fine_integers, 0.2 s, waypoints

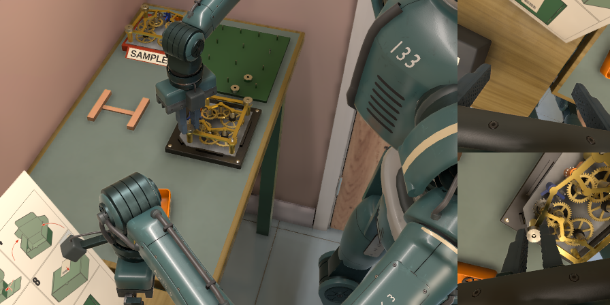R 424 -219 65, -1 0 -100, -82 -57 1, 18. L 456 204 137, 0 0 -100, 0 -100 0, 110. Base. Camera 331 665 940, 1 -68 -73, -100 -3 1
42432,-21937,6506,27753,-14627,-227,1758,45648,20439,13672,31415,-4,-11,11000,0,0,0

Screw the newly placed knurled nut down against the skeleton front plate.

42295,-21810,6606,24296,-19705,-287,0,45625,20455,13698,31414,-4,1,11000,91,48,-2
